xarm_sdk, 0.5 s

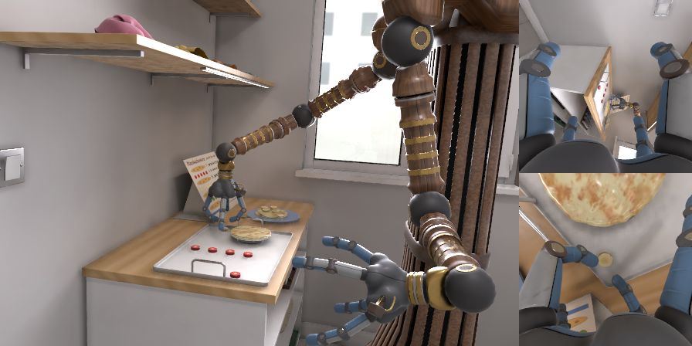R 676 -192 43, -1 0 -100, 98 21 -1, 41, tips 0 -30 163, 146 0 157, 0 31 163, -146 0 157. L 239 561 142, 92 -31 -25, 39 62 67, 195, tips 0 110 179, 110 0 179, 0 -110 179, -110 0 179. Base. Camera 213 1417 512, 20 -97 -16, -98 -21 5
right.set_servo_cartesian([676.0, -191.8, 42.8, -179.4, 0.1, 102.3])
right.set_gripper_position(179)
right.move_thumb(0.0, -30.1, 163.1)
right.move_index(145.9, 0.1, 157.3)
right.move_middle(-0.1, 30.5, 163.1)
right.move_ring(-145.7, 0.0, 157.4)
left.set_servo_cartesian([239.3, 561.1, 142.5, 110.6, 43.9, 86.2])
left.set_gripper_position(850)
left.move_thumb(0.0, 109.7, 178.9)
left.move_index(109.7, 0.0, 178.9)
left.move_middle(-0.4, -110.0, 178.8)
left.move_ring(-109.8, 0.0, 178.8)
base.move(0.0, 0.0, 0.0)

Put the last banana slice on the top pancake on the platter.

right.set_servo_cartesian([675.9, -193.0, 35.2, -180.0, 0.1, 102.6])
right.set_gripper_position(178)
right.move_thumb(0.0, -30.0, 163.0)
right.move_index(145.7, 0.1, 157.6)
right.move_middle(-0.1, 30.6, 163.0)
right.move_ring(-145.4, 0.0, 157.7)
left.set_servo_cartesian([239.0, 560.6, 142.8, 110.4, 43.9, 86.0])
left.move_middle(0.0, -109.8, 178.8)
base.move(0.1, 0.0, 0.0)
